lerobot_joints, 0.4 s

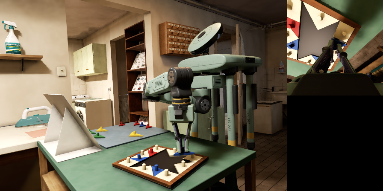R joints 10 105 -83 82 -76 99 38, 703 306 66, 0 0 -100, -59 81 0, 9. Torso joints 580. Base. Camera 1194 773 294, -58 -81 -6, -81 58 -5
{"j1.pos": 9.9, "j2.pos": 105.0, "j3.pos": -82.6, "j4.pos": 81.8, "j5.pos": -75.8, "j6.pos": 99.2, "j7.pos": 37.7, "grip.pos": 7, "t1.pos": 579.6, "forward.pos": 0.0, "left.pos": 0.0, "turn_left.pos": 0.0}

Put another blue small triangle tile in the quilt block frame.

{"j1.pos": 9.4, "j2.pos": 104.8, "j3.pos": -82.8, "j4.pos": 81.3, "j5.pos": -76.3, "j6.pos": 98.9, "j7.pos": 36.5, "grip.pos": 0, "t1.pos": 579.6, "forward.pos": 0.2, "left.pos": -0.2, "turn_left.pos": 0.0}
